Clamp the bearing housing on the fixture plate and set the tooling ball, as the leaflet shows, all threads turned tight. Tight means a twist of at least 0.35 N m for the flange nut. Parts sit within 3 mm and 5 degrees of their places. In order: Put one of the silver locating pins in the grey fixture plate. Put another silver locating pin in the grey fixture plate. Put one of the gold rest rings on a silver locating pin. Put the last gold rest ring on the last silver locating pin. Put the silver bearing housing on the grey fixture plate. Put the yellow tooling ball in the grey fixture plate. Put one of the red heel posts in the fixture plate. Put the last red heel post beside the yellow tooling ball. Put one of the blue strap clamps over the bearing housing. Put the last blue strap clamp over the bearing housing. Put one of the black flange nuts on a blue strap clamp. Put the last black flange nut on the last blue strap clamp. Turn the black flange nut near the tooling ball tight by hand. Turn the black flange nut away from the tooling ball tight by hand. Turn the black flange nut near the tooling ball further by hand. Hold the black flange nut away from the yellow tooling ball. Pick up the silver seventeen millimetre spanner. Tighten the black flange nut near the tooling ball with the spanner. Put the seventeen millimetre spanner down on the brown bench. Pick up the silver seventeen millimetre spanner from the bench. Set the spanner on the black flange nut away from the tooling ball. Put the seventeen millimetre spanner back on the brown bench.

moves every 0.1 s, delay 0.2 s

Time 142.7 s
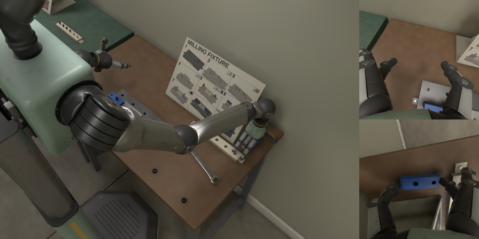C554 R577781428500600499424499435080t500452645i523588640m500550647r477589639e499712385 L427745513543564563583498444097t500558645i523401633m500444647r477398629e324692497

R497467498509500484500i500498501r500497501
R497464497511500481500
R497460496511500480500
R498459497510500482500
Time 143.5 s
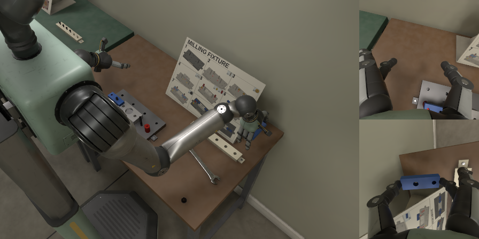C554 R576753427540588523434546440080t500453645i523584642m500550647r477582643e477727373 L427745513543564563583498444097t500558645i523401633m500444647r477398629e324692497

R499492498501500499500
hold
R499499499
hold
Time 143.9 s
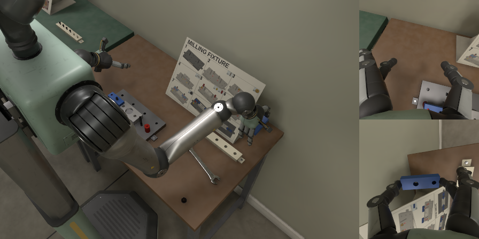C554 R576747427545586526436551442080t500453645i523583643m500550647r477582643e476727372 L427745513543564563583498444097t500558645i523401633m500444647r477398629e324692497

hold
hold
B497502500
B489507500
B480513500
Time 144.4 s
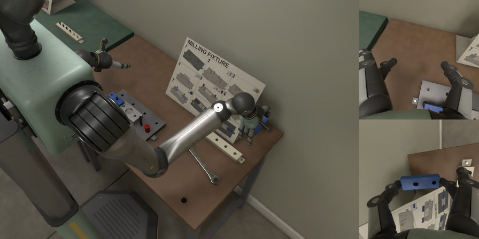C554 R576747427545586526436551442080t500453645i523583643m500550647r477582643e476727372 L427745513543564563583498444097t500558645i523401633m500444647r477398629e324692497

L495498497 B472519500
B464524501
B458528501
R498498500 B452531501
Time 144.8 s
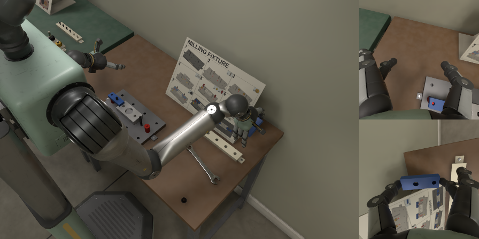C554 R568747425544586526436551442080t500453645i523583643m500550647r477582643e467727370 L419745511543565563583499444097t500558645i523401633m500444647r477398629e315692495

B448534501
B446536501
B445537501
B445536501
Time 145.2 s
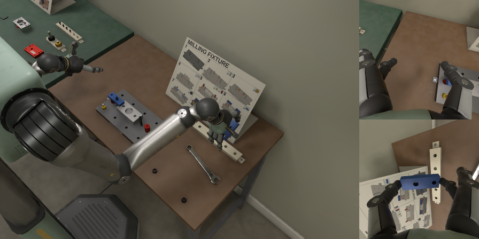C554 R543747421544586526437551442080t500453645i523583643m500550647r477582643e443727365 L393745506543564563583498445097t500558645i523401633m500444647r477398629e290692490

B447535501
B450533500
B455530500
B461526501
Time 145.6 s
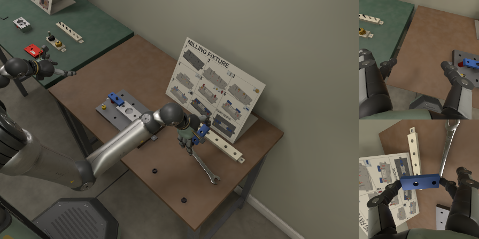C554 R514746415545586526437551441080t500453645i523583643m500550647r477582643e415727360 L364745501543564563583498445097t500558645i523401633m500444647r477398629e262692484

B468522501
B475516500
B484510500
B492505500
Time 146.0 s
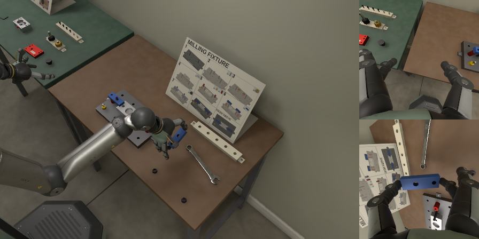C554 R493746411545586526437551441080t500453645i523583643m500550647r477582643e394727356 L343745496543564563583498445097t500558645i523401633m500444647r477398629e241692480

hold
hold
hold
hold
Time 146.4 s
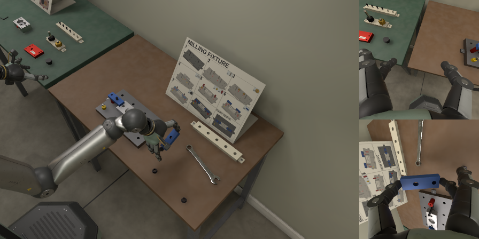C554 R488747410545586526437551441080t500453645i523583643m500550647r477582643e389727355 L338745495543564563583498445097t500558645i523401633m500444647r477398629e236692478

hold
R495497501499497499500
R494499505498493499500
R492500508496489498500 L501499499
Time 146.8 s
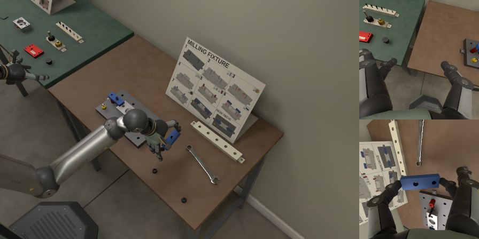C554 R488747410544586526437551441080t500453645i523583643m500550647r477582643e389727355 L338745495543564563583498445097t500558645i523401633m500444647r477398629e236692478

R489499511494486497500
R485499515493482496500
R482499518492477495500
R479499521490474495500
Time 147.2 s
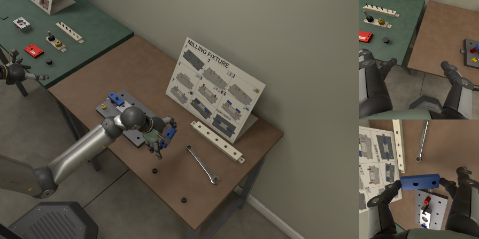C554 R485747414543586528448548429080t500453645i523583643m500550647r477582643e388727354 L339745495543564563583498445097t500558645i523401633m500444647r477398629e236692478

R478499523489472495500
R478500523488470497500
R479502523488470500500
R480503523487471502500
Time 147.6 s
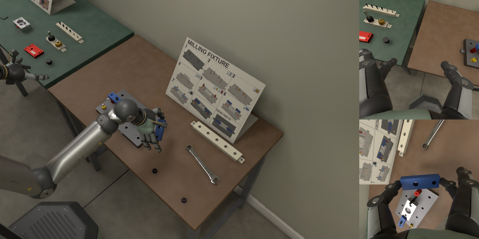C554 R476747423539587530483539409080t500453645i523583643m500550647r477582643e386728355 L338745495543564563583498445097t500558645i523401633m500444647r477398629e236692478

R479503523487471503500
R480504522486472504500
R480504521486473506500
R482504520486474506500
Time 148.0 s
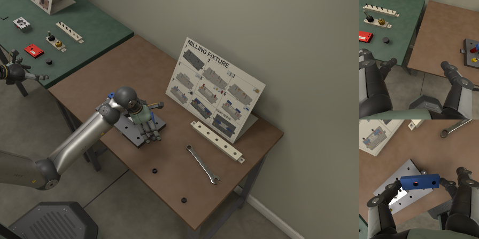C554 R467749434525593526526519405080t500453645i523583643m500550647r477582643e389725362 L338745495543564563583498445097t500558645i523401633m500444647r477398629e236692478

R483504518487476506500
R486504515489481505500
R489505512491485504500
R493508506493491504500
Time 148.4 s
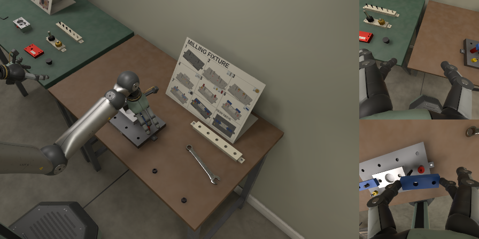C554 R459752443509599511560503420080t500453645i523583643m500550647r477582643e394719372 L338745495543564563583498445097t500558645i523401633m500444647r477398629e236692478

R498510502495496504500
R500509499497499503500
R500505499
R499503498
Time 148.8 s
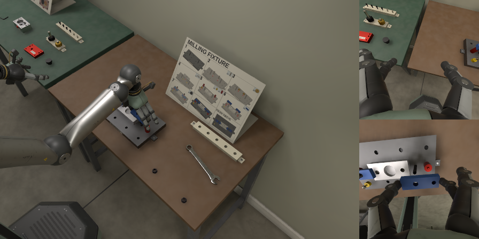C554 R455756447502600500571499430080t500453645i523583643m500550647r477582643e398715378 L338745495543564563583498445097t500558645i523401633m500444647r477398629e236692478

R499501498
R500500498
R500500499
hold
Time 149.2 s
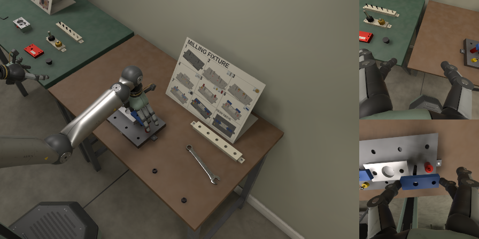C554 R455758447501600499571499430080t500453645i523583643m500550647r477582643e398714378 L338745495543564563583498445097t500558645i523401633m500444647r477398629e236692478

hold
hold
hold
hold
R501499501499499500500
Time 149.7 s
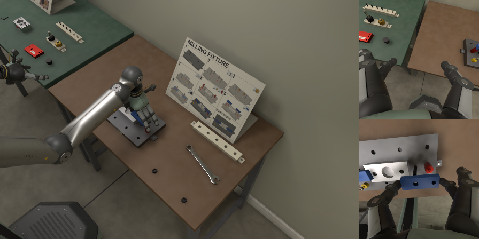C554 R455759447501600499571499430080t500453645i523583643m500550647r477582643e398714378 L338745495543564563583498445097t500558645i523401633m500444647r477398629e236692478

R503500504498498500500
R504500505
R503499503499499500500
R501499501
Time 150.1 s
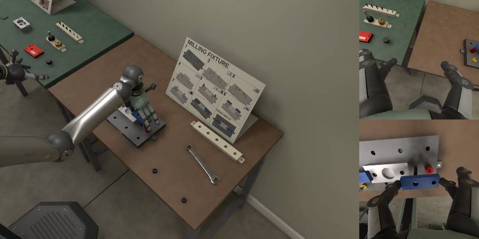C554 R456759448501600497573497431080t500453645i523583643m500550647r477582643e399713379 L338745495543564563583498445097t500558645i523401633m500444647r477398629e236692478

R500498499500500499500
R500498498
R500498498500500500500
hold
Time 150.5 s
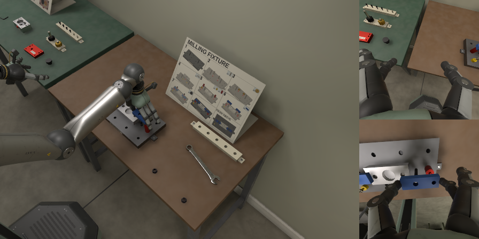C554 R457760449502600496573496432080t500453645i523583643m500550647r477582643e400711380 L338745495543564563583498445097t500558645i523401633m500444647r477398629e236692478

hold
R500499499
R500500499
R500501499
R500501499
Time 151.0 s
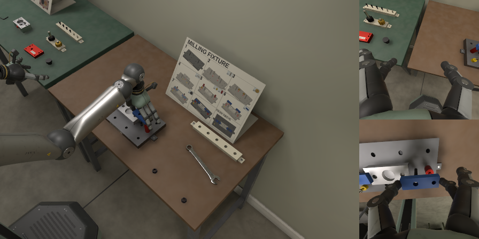C554 R457760449501600496573496432080t500453645i523583643m500550647r477582643e401711380 L338745495543564563583498445097t500558645i523401633m500444647r477398629e236692478

R500501498
R500501498
R499502498
R499501499
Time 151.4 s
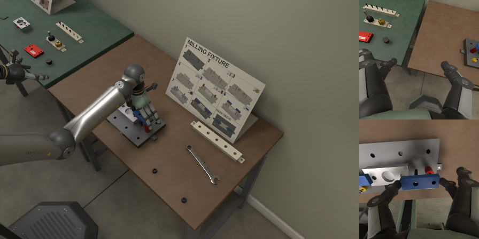C554 R457761450502600496573496432080t500453645i523583643m500550647r477582643e401711380 L338745495543564563583498445097t500558645i523401633m500444647r477398629e236692478

hold
R500499499
hold
hold
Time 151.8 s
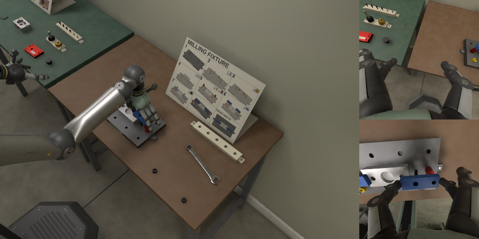C554 R457762450501600496573496432080t500453645i523583643m500550647r477582643e401711380 L338745495543564563583498445097t500558645i523401633m500444647r477398629e236692478

hold
R500502498
R500507498
R500508498
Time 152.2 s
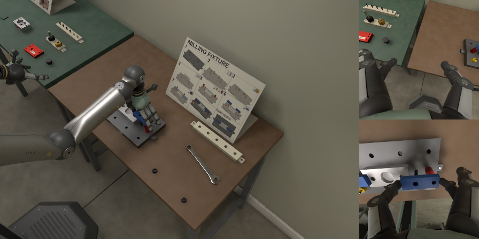C554 R457762450501600496573496432080t500453645i523583643m500550647r477582643e401711380 L338745495543564563583498445097t500558645i523401633m500444647r477398629e236692478

R500507498
R499507498
R499507499t500504500m500493501
R500504499t500501500m500498500
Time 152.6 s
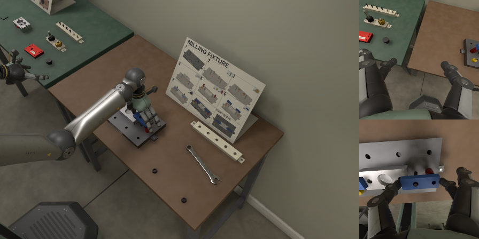C554 R457766449501600496573496432080t500453645i523583643m500550647r477582643e401712380 L338745495543564563583498445097t500558645i523401633m500444647r477398629e236692478

R500501499t500499500m500501500
hold
Rt500499500m500501500
Rt500499500m500501500
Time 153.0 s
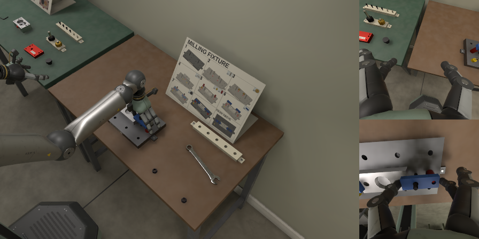C554 R457768450501600496573496432082t500452645i523583643m500551647r477582643e401712380 L338745495543564563583498445097t500558645i523401633m500444647r477398629e236692478

Rt500498501m500502500
R500498498t500490500i500520486m500498500r500521486
R500492498t500494500m500495500 L500499498
R500485497502500499500t500500499m500491500
R500481489504500496500m500489500
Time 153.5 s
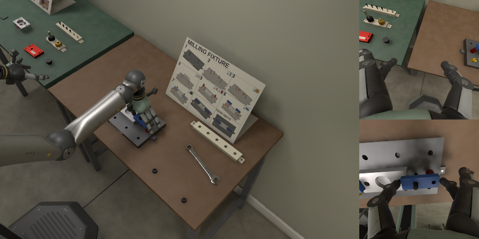C554 R457768449501600496573496432087t500447646i523592638m500552647r477592637e401712380 L338745495543564563583498445097t500558645i523401633m500444647r477398629e236692478

R499482478506500494500m500488500
R499490464507499493500t500505500m500488500
R501500452508499493500t500508500m500488500
R504506445507499493500t500510500m500488500
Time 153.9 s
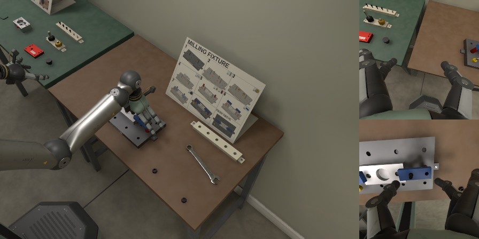C554 R457760444508600504573496432074t500448645i523602629m500540647r477602629e397717374 L338745496543564563583498445097t500558645i523401633m500444647r477398629e236692478

R507509442505499495500t500511500m500488500
R513511445t500510500m500495500e483510481
R519514448498500502500t500510500m500495500
R522514455495500505500t500511500
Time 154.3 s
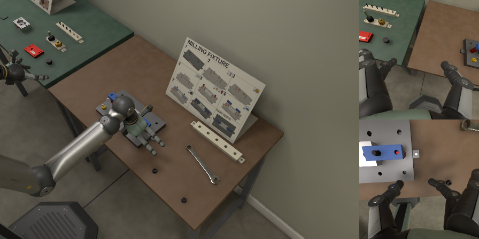C554 R461764417517598513574496433048t500459645i523602629m500525647r477603629e383728355 L338745495543564563583498445097t500558645i523401633m500444647r477398629e236692478

R523514459493500506500t500511500
R520512466493500506500
R516511473494500506500t500511497i500498502m500482494r500497502
R509512484496500506500t500501500i500501500m500499500r500501500
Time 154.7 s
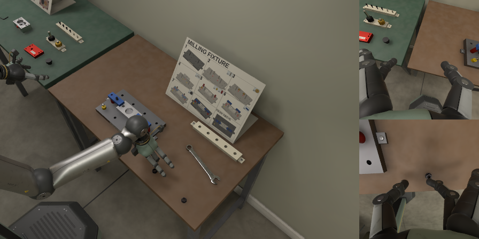C554 R469770401509599506574497433036t500469645i523602629m500523647r477603629e386728354 L338745495543564563583498445097t500558645i523401633m500444647r477398629e236692478

R503512494497500505500t500503500m500503501
R500507498t500501501
hold
hold
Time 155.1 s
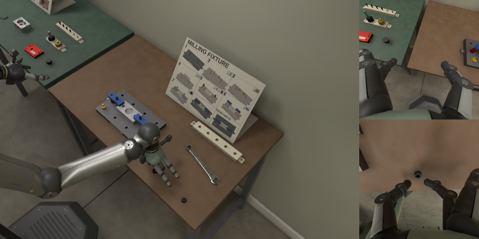C554 R473775396501600500574499433028t500474645i523602630m500520646r477603629e393726354 L338745495543564563583498445097t500558645i523401633m500444647r477398629e236692478

R499499499500500500500t500501500
hold
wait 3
R500506500500502500500
R500512501500505500500
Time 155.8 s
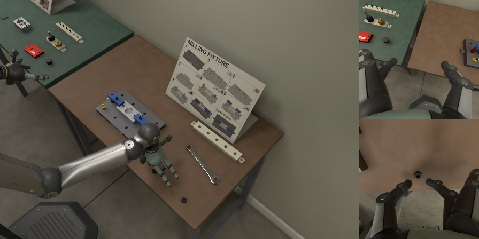C554 R473775396501600499574499433029t500475645i523602630m500522647r477603628e393726354 L338745495543564563583498445097t500558645i523401633m500444647r477398629e236692478

R500515501500504500500
R500514500500502500500
R499511499
R499507499
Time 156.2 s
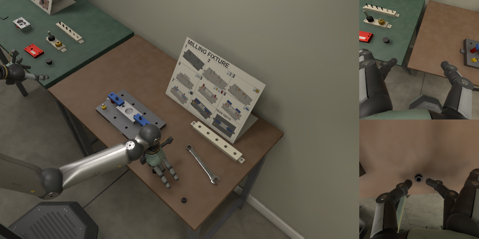C554 R473780396501600499571499430029t500476645i523602630m500522647r477603628e394726353 L338745495543564563583498445097t500558645i523401633m500444647r477398629e236692478

R499504499
hold
hold
Rt500501500m500498500
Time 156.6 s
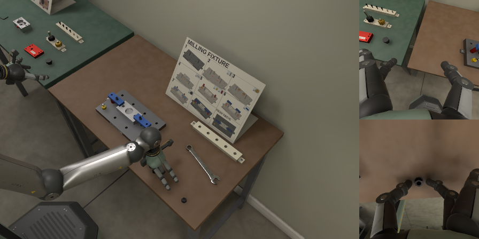C554 R473783396501600499571499429029t500476645i523602630m500522647r477603628e394726353 L338745495543564563583498445097t500558645i523401633m500444647r477398629e236692478

Rt500505500m500494500
hold
Rm500494500
Rt500505500m500494500
Rm500495500
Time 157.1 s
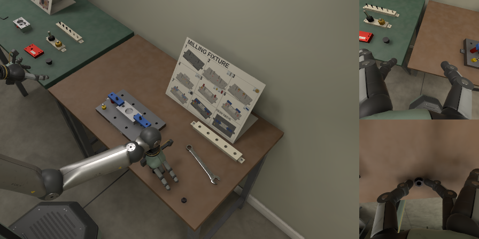C554 R473783397501600499571499429022t500479645i523602630m500518647r477603628e394726353 L338745495543564563583498445097t500558645i523401633m500444647r477398629e236692478

Rt500504500m500494500
Rt500505500m500497500
Rt500502499i500500499m500495498r500498502
Rt500504498i500497502m500492496r500494505
Ri500495504r500494505
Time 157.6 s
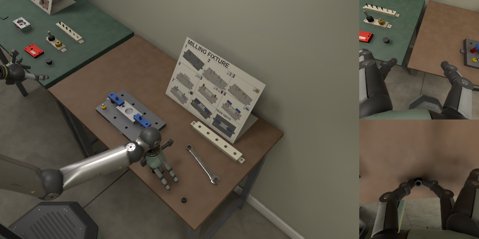C554 R473783396501600499571499429014t500482645i523602630m500514647r477603629e394726353 L338745495543564563583498445097t500558645i523401633m500444647r477398629e236692478

Rt500506498i500496503m500492497r500494505
Ri500498502r500494505
Ri500499500r500494505
Rr500493505
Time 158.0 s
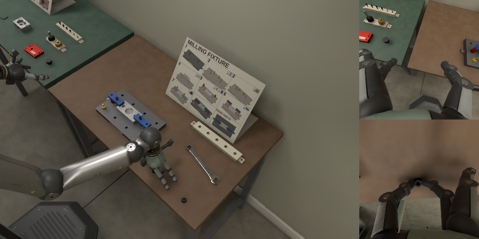C554 R473783397501600499571499429013t500482644i523593637m500512646r477597634e394726353 L338745495543564563583498445097t500558645i523401633m500444647r477398629e236692478

R500500498t500505499i500499500r500497502
R500495498501500498500i500495503
R499489499502500497500i500493504r500499501
R495482505503499496500
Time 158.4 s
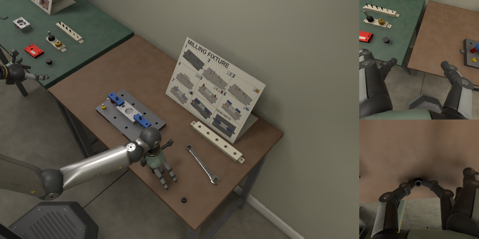C554 R473783396502600500571499429013t500482645i523591638m500513646r477591639e393726352 L338745495543564563583498445097t500558645i523401633m500444647r477398629e236692478

R491480512504499494500
R485481523506498493500i500498501r500502499
R479483533508496493500
R476482540509496492500
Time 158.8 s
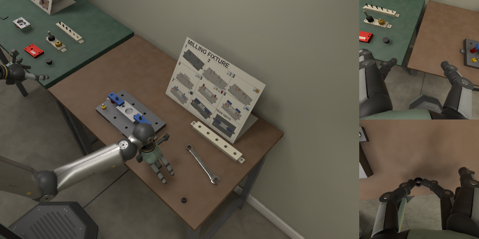C554 R470776400509599505571497430013t500482645i523585641m500513646r477590639e389727352 L338745495543564563583498445097t500558645i523401633m500444647r477398629e236692478

R473481544509496492500
R472481546509495492500
R473482547508495493500
R473483547505495496500
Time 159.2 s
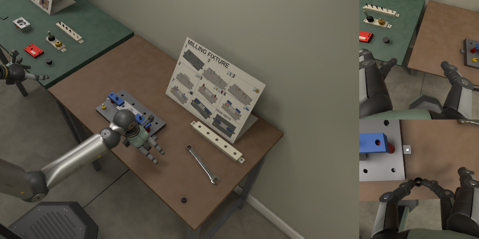C554 R459768419520596519576497435013t500482645i523585641m500513646r477591639e380730353 L338745495543564563583498445097t500558645i523401633m500444647r477398629e236692478

R473484548502495499500
R473485549499495501500
R472486550497495503500
R473488549494495505500
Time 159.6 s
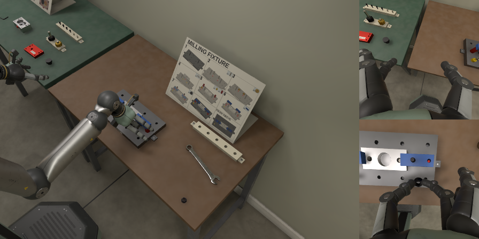C554 R447761441523594526580497440013t500482645i523585641m500513646r477591639e381729355 L338745495543564563583498445097t500558645i523401633m500444647r477398629e236692478

R473489548491495507500
R474490546490496508500
R476491542491496508500
R480493535492496507500
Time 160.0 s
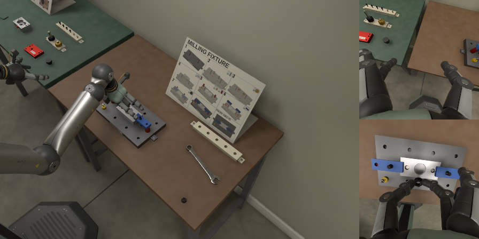C554 R435756463513598516584497447013t500482645i523585641m500513646r477591639e387722372 L338745495543564563583498445097t500558645i523401633m500444647r477398629e236692478

R484496527493497505500
R491503516494498504500
R496509506495500503500
R499509500497500502500
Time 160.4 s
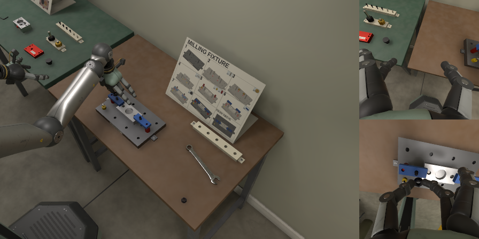C554 R427754477504600503587498451013t500482645i523585641m500513646r477591639e389709391 L338745496543564563583498445097t500558645i523401633m500444647r477398629e236692478

R500505498
R500503498
R500502498
R500501498
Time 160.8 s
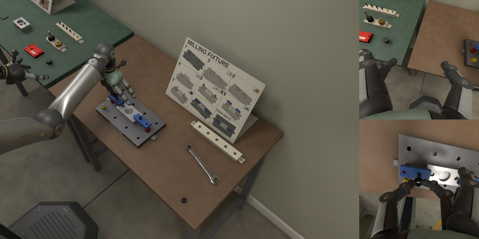C554 R426758478501600499587498451013t500482645i523585641m500513646r477591639e390705395 L338745496543564563583498445097t500558645i523401633m500444647r477398629e236692478

hold
hold
hold
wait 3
R502502499501500502500
